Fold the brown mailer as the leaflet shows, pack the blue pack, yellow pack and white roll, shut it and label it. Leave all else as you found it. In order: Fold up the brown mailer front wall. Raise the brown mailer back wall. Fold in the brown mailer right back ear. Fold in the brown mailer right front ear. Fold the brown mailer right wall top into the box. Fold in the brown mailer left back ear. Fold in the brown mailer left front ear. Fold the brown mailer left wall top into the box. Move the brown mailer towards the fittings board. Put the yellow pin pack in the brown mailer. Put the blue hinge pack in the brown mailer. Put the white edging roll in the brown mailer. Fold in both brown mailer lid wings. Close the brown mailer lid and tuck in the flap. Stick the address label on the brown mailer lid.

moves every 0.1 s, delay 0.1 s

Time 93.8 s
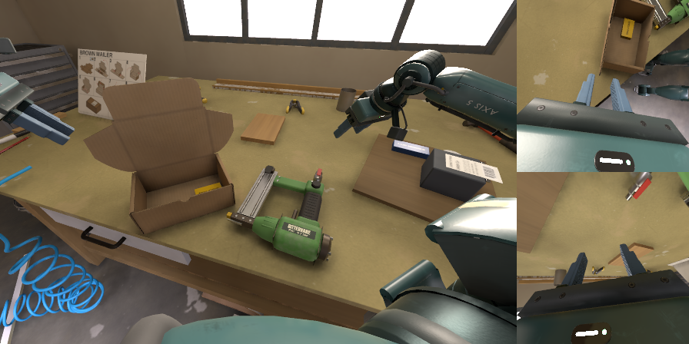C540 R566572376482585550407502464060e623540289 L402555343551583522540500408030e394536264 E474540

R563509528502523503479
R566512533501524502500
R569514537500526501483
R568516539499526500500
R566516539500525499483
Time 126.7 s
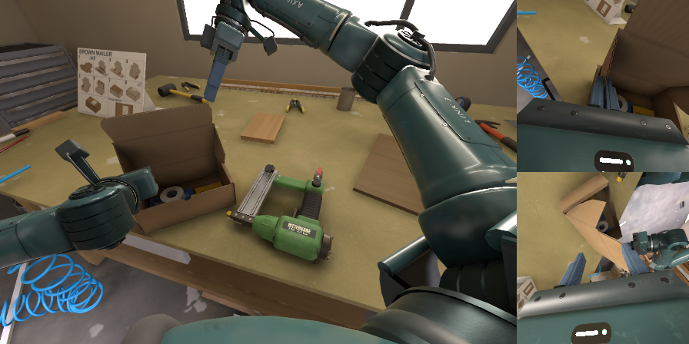C540 R475542358461587469524477406066e549520332 L431574332459543581588495547002e386551254 E474540

R452507484499490503500
R470511488499495500514
R493511489499497496500
R503520484499498492522e502502503
R504528486500498488500
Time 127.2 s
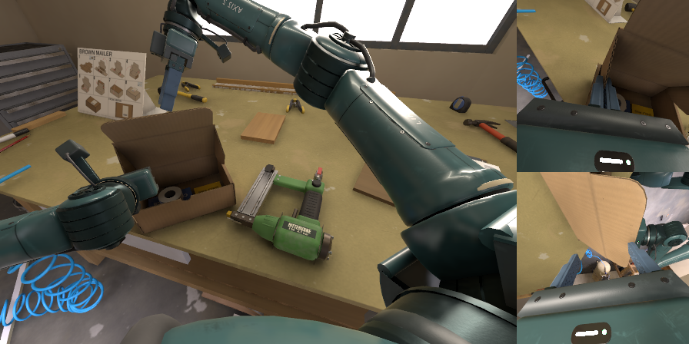C540 R454544349468585458544474414088e528520328 L431574332459543580588495547002e386551254 E474540

R503531493502498486500
R501533500507498484500 L498500500499499500500
R499535506512498482500
R496529514521499485500
R492520522531500492485
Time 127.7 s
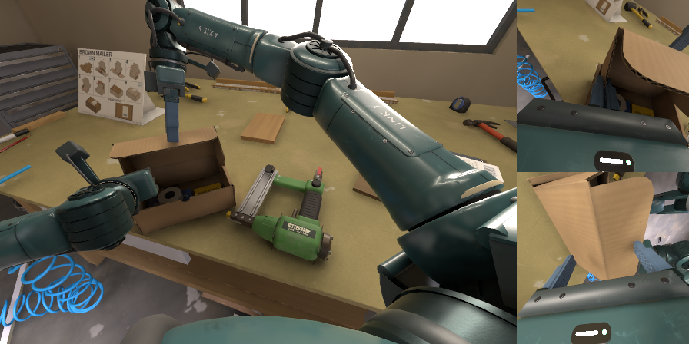C540 R455558345491592461541468415105e521522326 L431574332460544581588494547002e386551254 E474540

R494510518527500498500
R498504507513501500476
R502502499 L503501500
R503500494501501501479
R504500492
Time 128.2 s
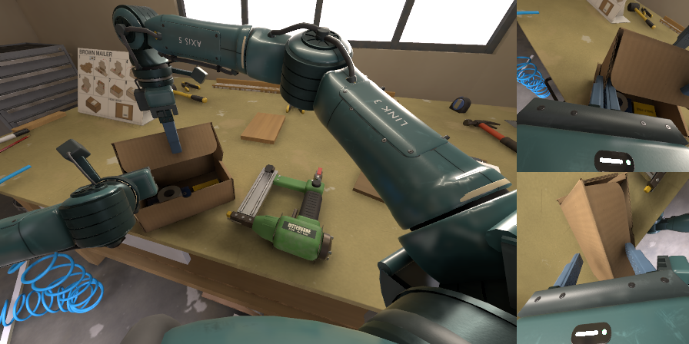C540 R454565350502600495539494408076e522519326 L430574332457544579587496549002e386551255 E474540

R504500492500500500483
R503500494500500500500
R502501495
hold
hold
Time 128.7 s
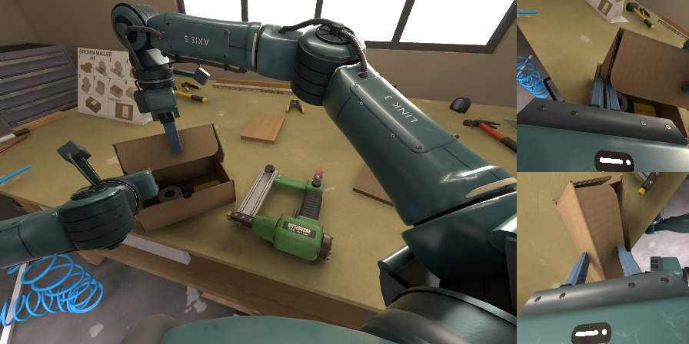C540 R455565346502600496540495408052e526518327 L431575332458543580588496548002e386551254 E474540

hold
L501500501500500499513
hold
hold
hold
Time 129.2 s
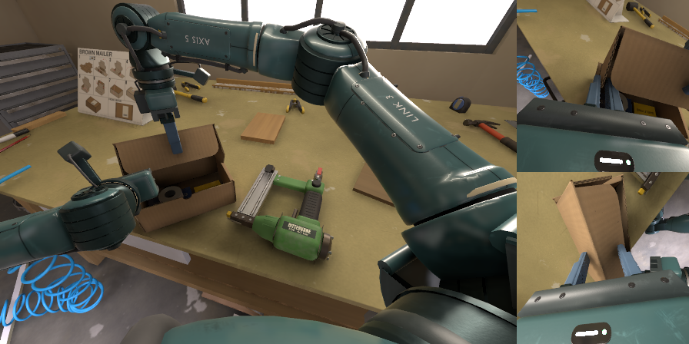C540 R456565346502600496540495408052e526518327 L431575332459544580588496548014e386551254 E474540

L502500499
L504503493499499501500e502493504
L507507488497498501500e504485508
R500502499 L505509486494498501500e504484507
R500501499500499500491 L496508486488497498500e497485499
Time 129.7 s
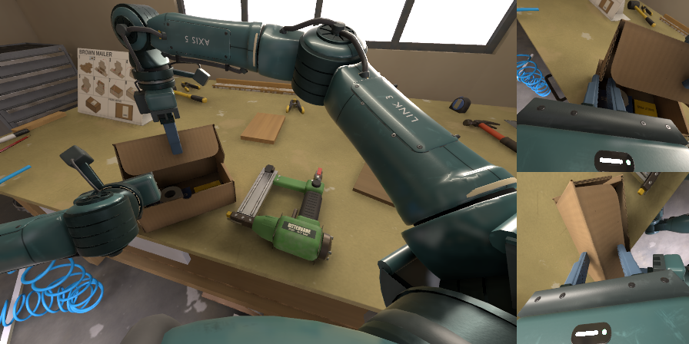C540 R455565346502600496540495408052e526518327 L433576329457545579587497549015e387549256 E474540

R501501500500498501500 L476504483477497489500e483482478
R503503499503498502500 L461500481470501484500
R505508495509499504500 L459494484473513486500
R505510492511500505500 L469493490482519491500
R504507495507500503500 L484495496492512496500
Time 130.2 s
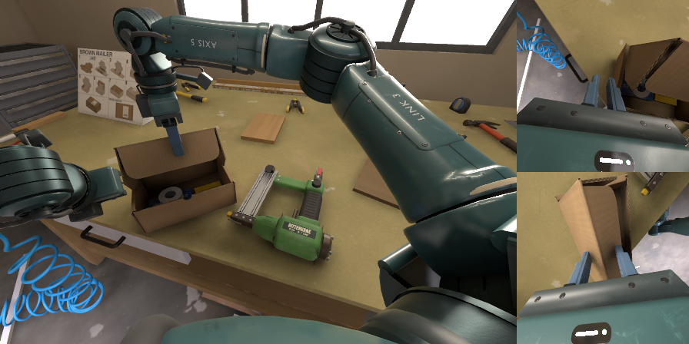C540 R456566345499600502542503409044e531517328 L420577321471578556590501544015e378540242 E474540

L496499500498504499500
hold
hold
R500500500500500500500 L500500500500500500500
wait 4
R503508496507500503500 L488496499494516499500e495493484
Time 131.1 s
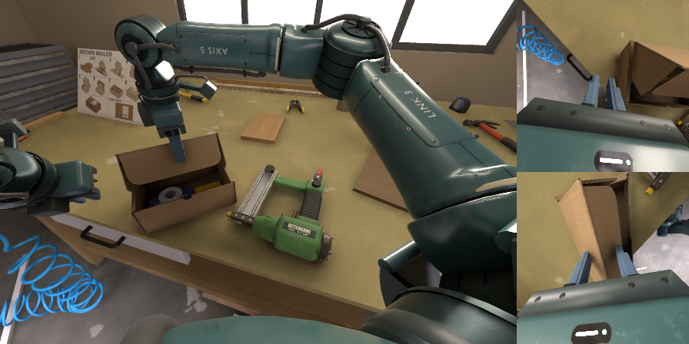C540 R457568344496599509542510410044e535516329 L416576320481582553594500534015e376540236 E474540

R505516492514500506500 L475490498489532499500
R506520491517500507500 L472485500489539499500
R505520493516500507500 L477485503490540500500
R504518495514500507500 L480485505490543503500
R503516496512500506500 L481484506490545505500
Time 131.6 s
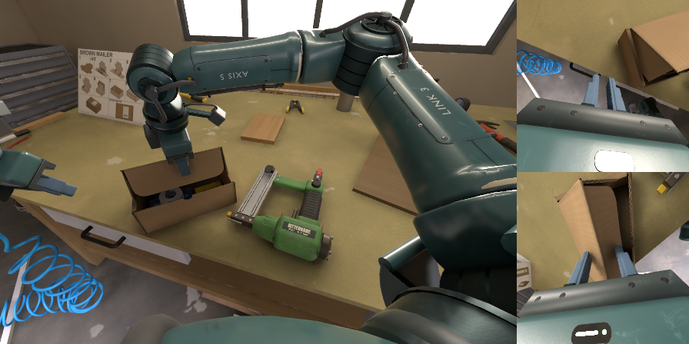C540 R459574340486594531540535415044e542515330 L406571320507590543598500483015e373537228 E474540

R503516497512501505500 L485485506492540504500
R502517497513501505500 L489488504494531503500e509489521
R502514497510500505500 L493494502497519502500e506490513
R501509498505499503500 L497498501
R500504499502500501500 L499500501500501501500
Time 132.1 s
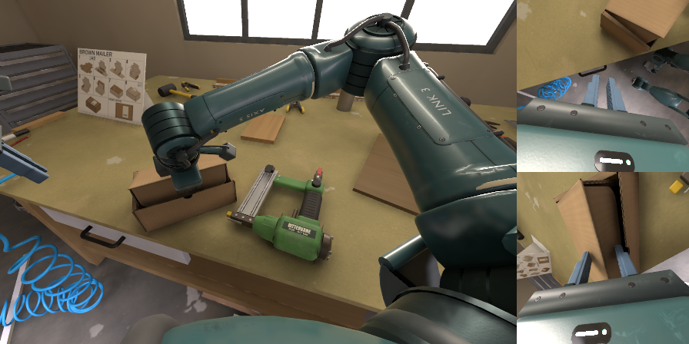C540 R460581338476582552534557425044e543516330 L399563322523595521569499428015e377533238 E474540

hold
hold
R500501500
R500501500499500499512
R500501499495500498500
R499500498490500496520
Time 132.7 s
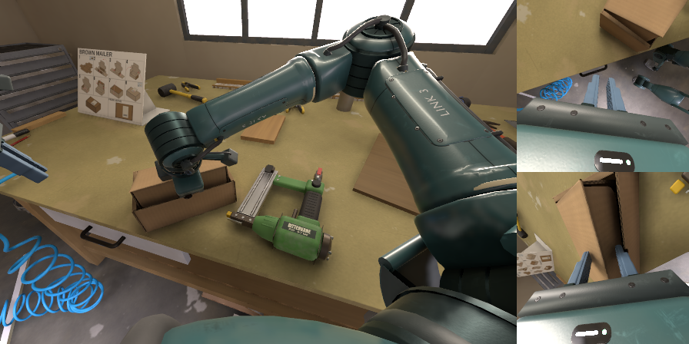C540 R460582338476581553534558426048e543516330 L398563322522595521569500427015e377532239 E474540

R499500495485500493500
R500498493482500492513
R502498492481500492500
R504500492482500492500
R503503493485500493500
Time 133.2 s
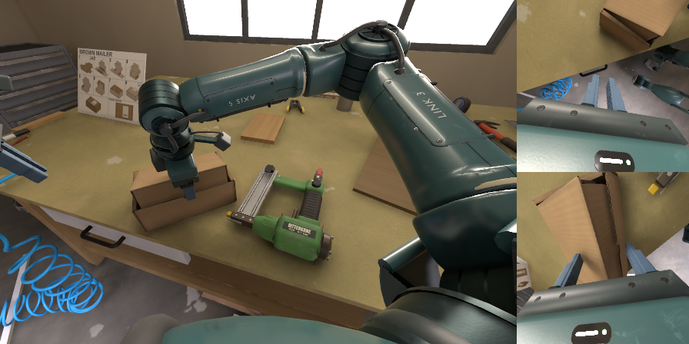C540 R461582335486595529539532414078e542518331 L398563322522595521569500427015e377532239 E474540

R502507495488500494500
R501510496491500496500
R501512497494500497500
R501512498495500497500
R500513499496500498500
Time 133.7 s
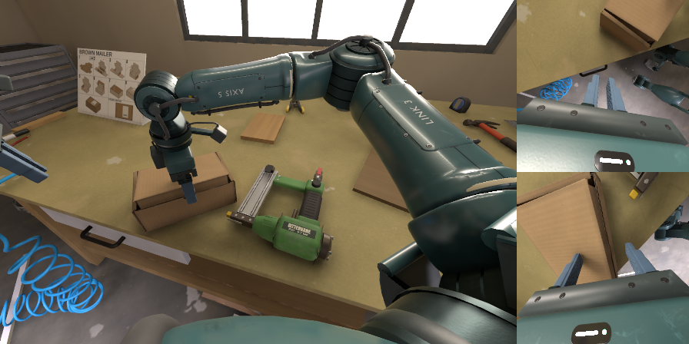C540 R461584333495599510541511409078e539522332 L398564322522595521569500427015e377532239 E474540

R500510500498500499500
R500506500499500499500
R500503500
hold
hold
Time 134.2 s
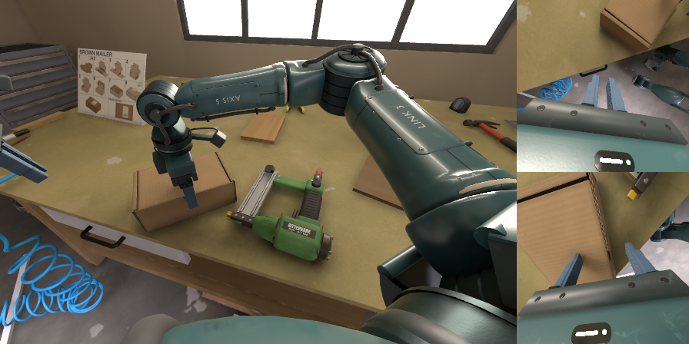C540 R462588332498600505541505409078e538524332 L398564322522595521569500427015e377532239 E474540

R500487500500500500483
R500474500500500500473
R501471501e503484496
R504478504499502501500
R512487516498507502500
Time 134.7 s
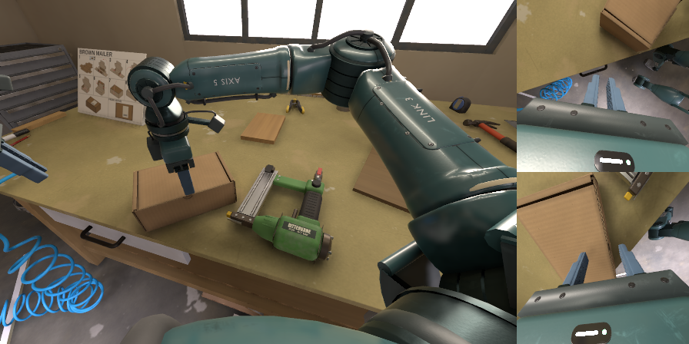C540 R462580332498600505541505409056e539520331 L398563322522595521569500427015e377532239 E474540

R522494528497513503500 L501500501500499500500
R534497541496519505500 L504501504500495500500
R543498550495524506500 L508503508499488500505
R551498556495527507500 L515504514498477500500
R555498558494529507500e546508497 L520505520498468501500
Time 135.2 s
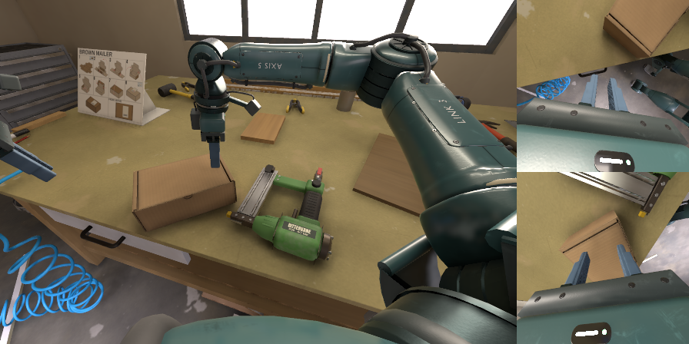C540 R479576352490600500509500400051e555522332 L401564324520595523578499437020e378532240 E474540

R558498556494529507500e543508494 L525507524497461501500
R559498551495528506505e537508493 L527508526497455500505
R559499541495525506500e536509491 L527508527497453500500
R558498531496522506500e535506489 L526507525497454501500
R559499524496521505500 L524507522497459501500
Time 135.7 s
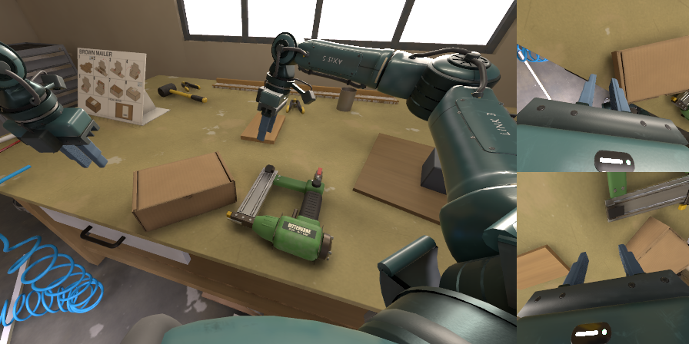C540 R511575378477597498460488409056e577527329 L414568338499597524600498509025e386528253 E474540

R561499519496521505500 L521505518498466500505
R564499515496521505500 L514503512499477500500
R566499513496521505500 L508502507500487500500
R566498510495521505500 L503501503500495500500
R566499507495521505500
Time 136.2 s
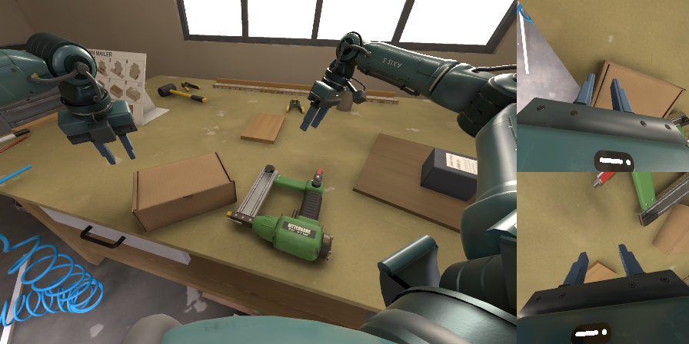C540 R545574387467595502429477433056e596531321 L423570345489598518585500553030e399526266 E474540

R565499504496520504500 L500500500500500500500
R564500502496519504504
R560500500496519505500
R557500497496518505500
R557500491496518504500
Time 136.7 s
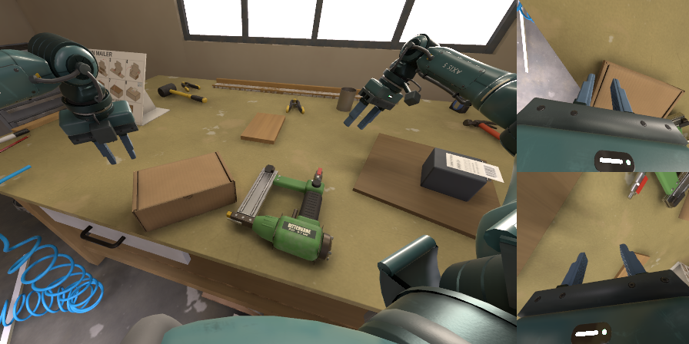C540 R579574388460591508413465465060e608535311 L423570345489598518585500553030e399526266 E474540

R559501485496519504500
R562502477496520505500
R565502471496522505500
R567503465495522505500
R567503462495522505500
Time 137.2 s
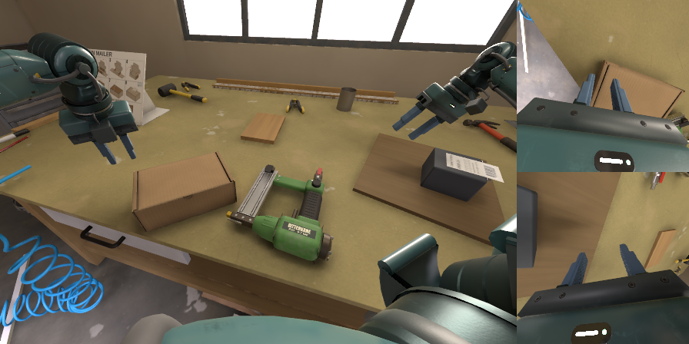C540 R613574376457589517410456503060e618540297 L423570345489598518585500553030e399526266 E474540

R566504460496521505500e513515471 Le500500500
R563504459496520505500
R557504461496518505500
R550503464496516504504
R541503470497513503500
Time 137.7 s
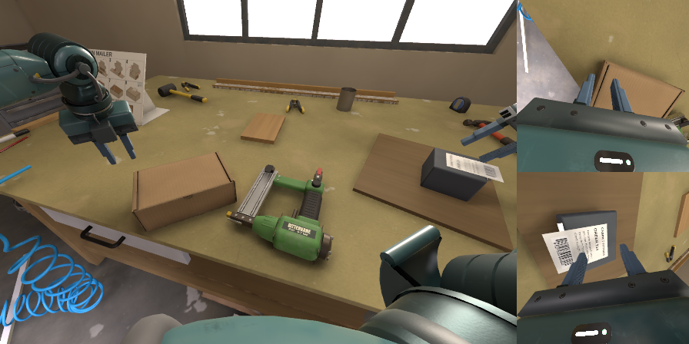C540 R646576355456586527423449538060e625546283 L423570345489598518585500553030e399526266 E474540

R532502477497510501500
R520501486498506500500
R509500494499503500500
R503500499
hold
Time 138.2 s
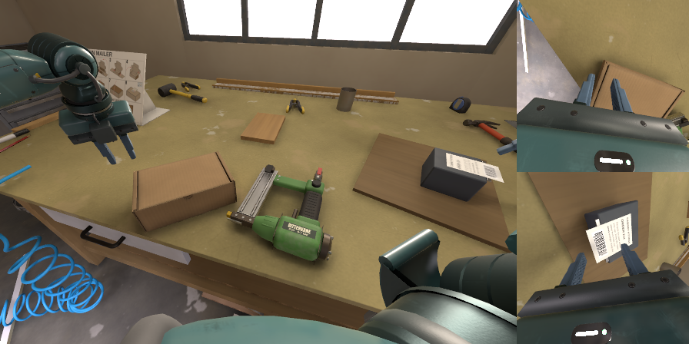C540 R658576346458586530430448550064e626545281 L423570345489598518585500553030e399526266 E474540

hold
R500500500
R500501500
R497508502
R493515505e501511495
R490522507
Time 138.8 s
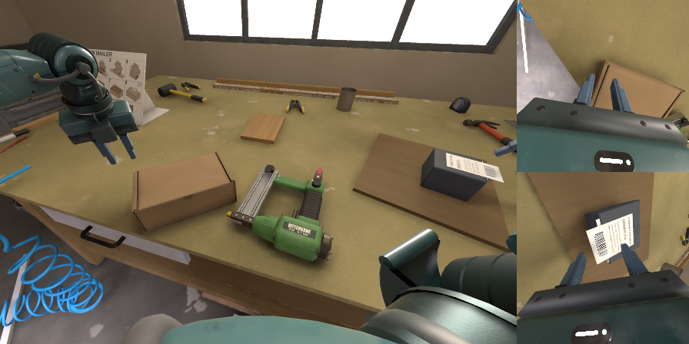C540 R658578346458586530430449550064e626546280 L423570345489598518585500553030e399526266 E474540

R488523509
R489517507
R492507505
R495501503
R497497502
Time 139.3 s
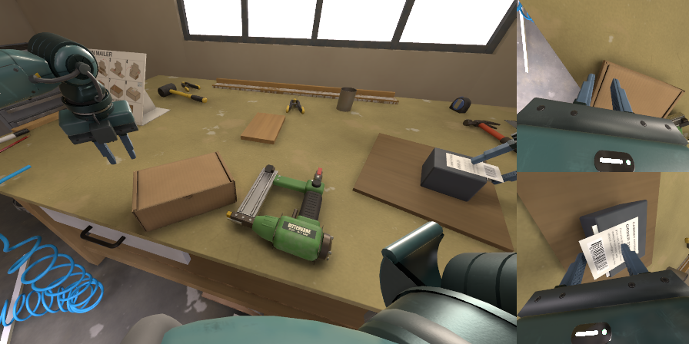C540 R653587350458586530430449550064e626551277 L423570345489598518585500553030e399526266 E474540

R499492501
R500487501
R500485500
R499485500
R499488501
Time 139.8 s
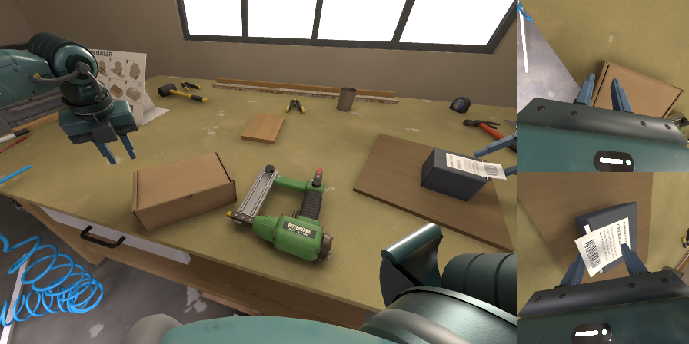C540 R652581350458586530430449550064e626549278 L423570345489598518585500553030e399526266 E474540

R498490502
R497493502
R496495502
R497498502
R499499501500500500460
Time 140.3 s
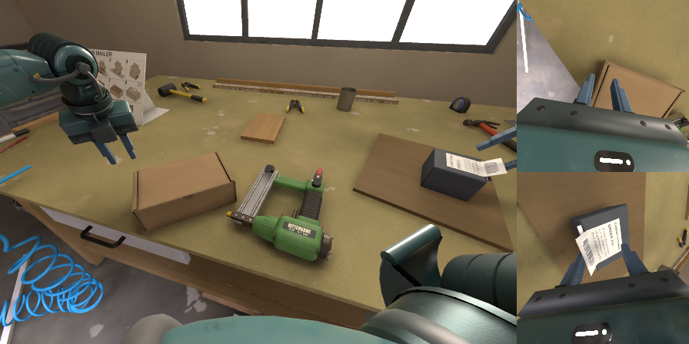C540 R650577351458586530430449550064e626548279 L423570345489598518585500553030e399526266 E474540

R500500500500500500460
R501501499500500500460
R504503497500500500460
R507505495500500500460
R508506495500500500465
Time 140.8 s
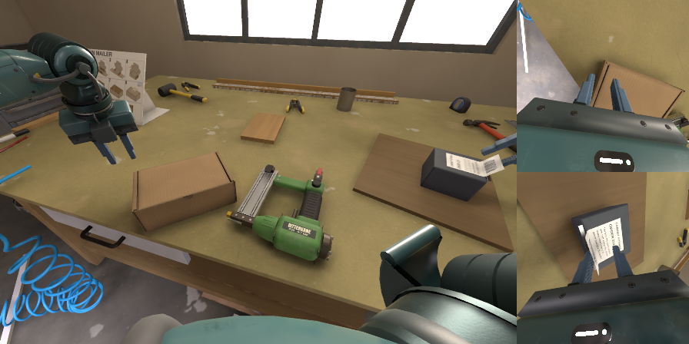C540 R651577350458586530430449550031e626548279 L423570345489598518585500553030e399526266 E474540

R508506495
R505504496
R503502498
hold
R500498500
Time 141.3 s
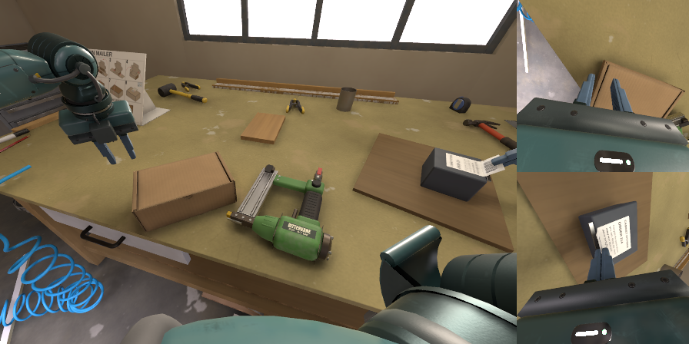C540 R654580348458586530430449550000e626548279 L423570345489598518585500553030e399526266 E474540

R498490501
R496482503
R493474505
R490468507499500499500
R484462511498500497500
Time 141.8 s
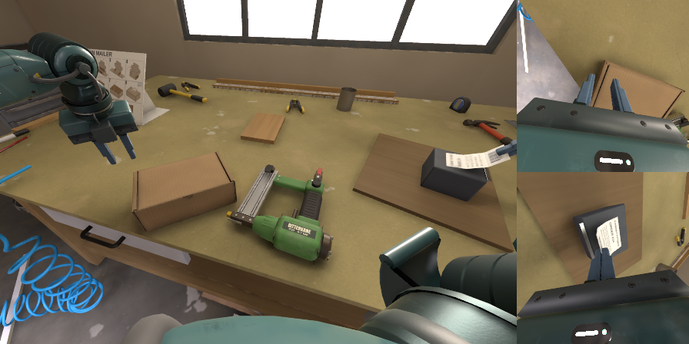C540 R652571350459586530430449550000e626546280 L423570345489598518585500553030e399526266 E474540

R480459514497500496500
R483467512498500497500
R488480508498500498500
R495492504e498494503 Le500500499
R498497502
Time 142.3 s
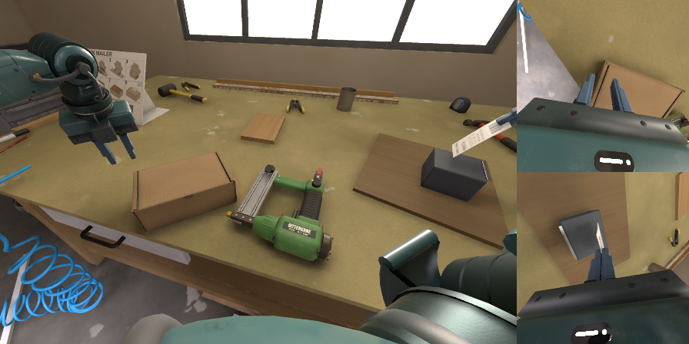C540 R644555356463589526428455552000e623541288 L423570345489598518585500553030e399526266 E474540

hold
hold
R491500500499500498500
R479500499497502497500
R463501499495503495500
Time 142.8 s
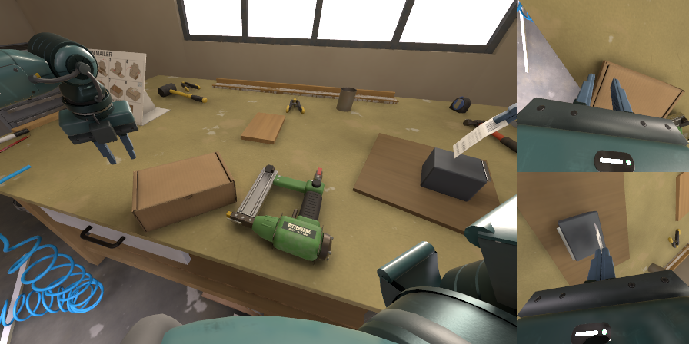C540 R641555356465590525427457553000e623540287 L423570345489598518585500553030e399526266 E474540

R450501498494504493500
R438501498493505492500
R431501498492506492500
R428500498493507493500
R428500497495507495500
